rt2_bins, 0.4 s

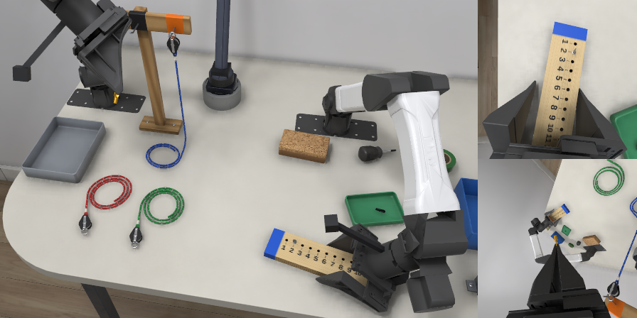R 362 -95 308, 23 73 -64, -58 -43 -69, 1. L 451 292 15, -9 -53 -84, -98 21 -3, 75. Camera 895 204 767, -66 -12 -74, -17 99 0

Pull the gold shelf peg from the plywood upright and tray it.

0 127 125 127 118 118 143 255 128 128 128 128 128 128 1
